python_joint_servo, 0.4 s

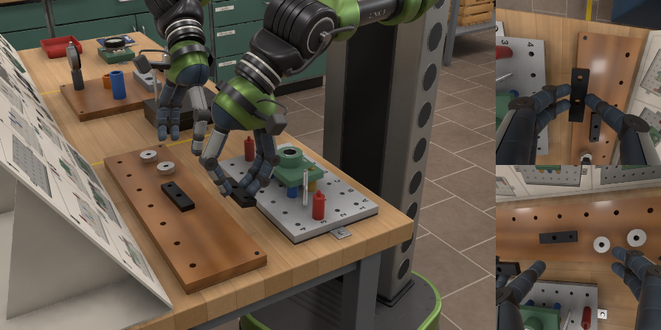R joints -22 0 92 37 -54 110, 513 10 92, 28 9 -95, -25 -96 -16, 88, tips 0 -53 145, 12 52 147, -12 52 147. L joints -5 -3 94 14 -43 158, 545 163 79, 17 -2 -99, 93 -34 16, 18, tips 0 17 145, 12 -18 146, -12 -18 147. Torso joints 816. Base. Camera 1001 628 468, -63 -61 -48, -68 73 -3
right.servo_j([-0.390, -0.007, 1.606, 0.646, -0.939, 1.929])
right.gripper.move(0.088)
right.move_thumb(0.000, -0.053, 0.145)
right.move_index(0.012, 0.052, 0.147)
right.move_middle(-0.012, 0.052, 0.147)
left.servo_j([-0.083, -0.051, 1.635, 0.250, -0.749, 2.759])
left.gripper.move(0.018)
left.move_thumb(0.000, 0.017, 0.145)
left.move_index(0.012, -0.018, 0.146)
left.move_middle(-0.012, -0.018, 0.147)
torso.move(0.816)
base.move(0.000, 0.000, 0.000)

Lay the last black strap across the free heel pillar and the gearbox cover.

right.servo_j([-0.412, 0.341, 1.151, 0.603, -1.063, 2.065])
right.gripper.move(0.089)
right.move_index(0.012, 0.053, 0.147)
right.move_middle(-0.012, 0.053, 0.147)
left.servo_j([0.036, -0.211, 1.898, 0.296, -0.957, 2.680])
left.gripper.move(0.003)
left.move_thumb(0.000, 0.009, 0.142)
left.move_index(0.012, -0.011, 0.144)
left.move_middle(-0.012, -0.011, 0.145)
